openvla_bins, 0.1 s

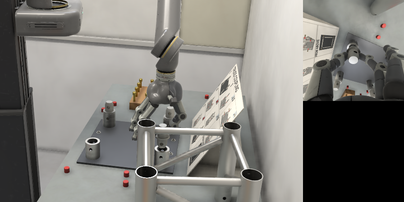R 37 90 1348, -4 91 41, -98 5 -20, 26, tips 0 -26 175, 30 95 176, 0 23 177, -30 95 176. Base. Camera 775, 4 -91 -41

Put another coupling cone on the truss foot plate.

129 129 130 126 128 129 20 128 128 128 128 128 128 128 128 128 128 128 128 128 128 128
